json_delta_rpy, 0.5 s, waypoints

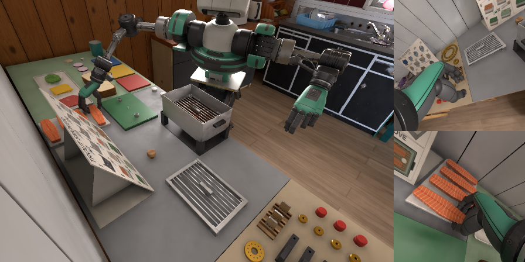R 502 -461 27, 1 5 -100, 89 -45 -1, 34, tips 16 23 124, 21 72 125, 4 70 125, -13 67 121, -28 68 109. L 480 401 232, -1 0 -100, -97 26 1, 24, tips 15 -28 125, 23 -67 125, 6 -67 125, -10 -40 66, -21 -40 59. Base. Camera 1096 291 638, -72 -25 -65, -39 92 7

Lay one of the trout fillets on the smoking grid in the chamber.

{"right": {"position": {"x": 1.0, "y": -0.1, "z": 57.0}, "grip": 0.20, "thumb": {"thumb_x": 0.0, "thumb_y": 15.6, "thumb_z": -3.8}, "index": {"index_x": -0.2, "index_y": -9.1, "index_z": -1.9}, "middle": {"middle_x": 0.2, "middle_y": -4.8, "middle_z": -1.5}, "ring": {"ring_x": 0.3, "ring_y": -1.6, "ring_z": -0.1}, "little": {"little_x": 0.1, "little_y": -0.2, "little_z": 0.0}}, "left": {"grip": 0.24, "thumb": {"thumb_x": 0.2, "thumb_y": 0.0, "thumb_z": 0.0}, "index": {"index_x": 0.0, "index_y": -0.1, "index_z": 0.0}, "middle": {"middle_x": 0.0, "middle_y": -0.4, "middle_z": -0.1}, "ring": {"ring_x": -0.1, "ring_y": 0.0, "ring_z": 0.2}, "little": {"little_x": 0.3, "little_y": 0.0, "little_z": 0.0}}, "base": {"forward": 0.1, "left": 0.1, "turn_left": 0.0}}
